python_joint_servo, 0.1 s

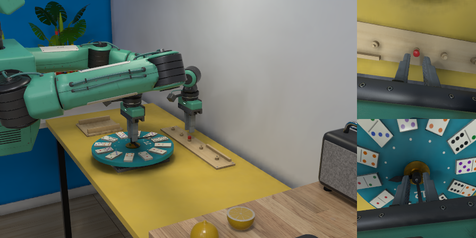R joints 100 18 -110 107 -85 71 -94, 495 -2 839, -1 1 -100, -2 100 1, 24. L joints 89 5 -101 51 96 -81 46, 745 19 822, 0 0 -100, 0 100 0, 24. Torso joints 542. Base. Camera -94 -1458 1461, 44 83 -33, 88 -47 0
right.servo_j([1.753, 0.306, -1.914, 1.866, -1.477, 1.241, -1.645])
right.gripper.move(0.024)
left.servo_j([1.553, 0.089, -1.762, 0.893, 1.673, -1.408, 0.799])
left.gripper.move(0.024)
torso.move(0.542)
base.move(0.000, 0.000, 0.000)

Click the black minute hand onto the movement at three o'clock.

right.servo_j([1.754, 0.308, -1.917, 1.872, -1.487, 1.236, -1.639])
right.gripper.move(0.000)
